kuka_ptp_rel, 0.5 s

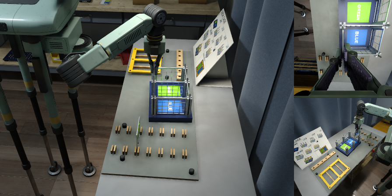R joints 81 113 -59 111 -54 106 -50, 578 -98 1067, 0 5 -100, 100 6 0, 3. Torso joints 610. Base. Camera 636 -1171 1767, -6 78 -62, 100 8 0

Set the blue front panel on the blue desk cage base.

PTP_REL {A1 0.07, A2 -0.71, A3 -0.57, A4 1.00, A5 -0.64, A6 -0.57, A7 -0.17}
GRIP(0.0)
